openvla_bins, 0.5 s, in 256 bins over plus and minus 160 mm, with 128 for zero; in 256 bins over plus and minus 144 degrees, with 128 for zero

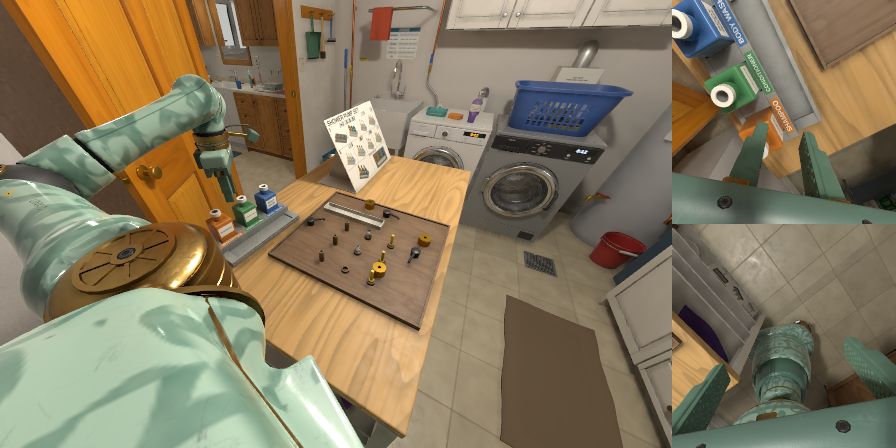R 354 163 162, 0 78 63, 57 52 -64, 110. L -270 -79 573, -1 77 63, 26 61 -75, 31. Base. Head 55 39. Camera 489, 0 -78 -63

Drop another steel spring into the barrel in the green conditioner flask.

128 128 128 128 128 128 255 217 143 127 128 128 128 73 128 128 128 128 128
